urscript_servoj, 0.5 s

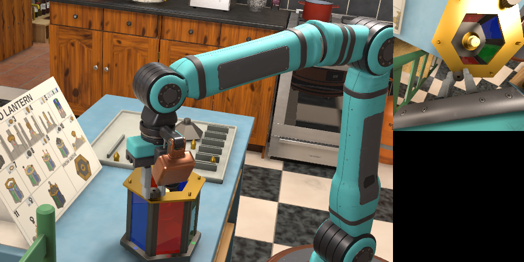R joints -18 3 98 0 80 -89, 653 198 190, 0 0 -100, -95 -31 0, 24. Camera 789 1118 731, -21 -90 -39, -98 19 8
servoj([-0.3224, 0.0504, 1.7022, 0.0009, 1.3901, -1.5605])
rq_move(200)

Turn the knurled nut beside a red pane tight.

servoj([-0.3211, 0.0487, 1.7031, 0.0042, 1.3887, -0.3907])
rq_move(255)
